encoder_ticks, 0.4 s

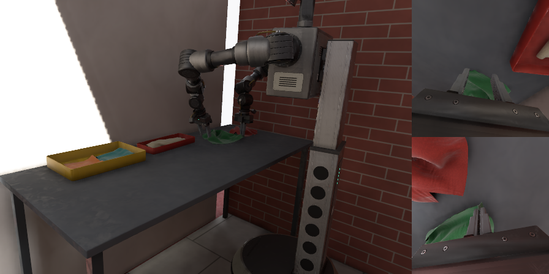R joints 80 37 -119 110 -59 -19 77, 420 -266 36, 1 0 -100, -99 13 -1, 2. L joints 82 9 -116 78 -43 9 58, 524 5 65, -9 -37 -93, 97 -23 0, 49. Torso joints 804. Base. Camera -293 1339 448, 50 -83 -25, -85 -53 4
2957,2468,698,3296,1378,1829,2925,2,2976,2147,731,2931,1556,2154,2710,49,804,0,0,2048

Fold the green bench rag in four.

2925,2513,698,3394,1362,1754,3144,0,2976,2147,730,2931,1556,2154,2709,49,804,0,0,2048
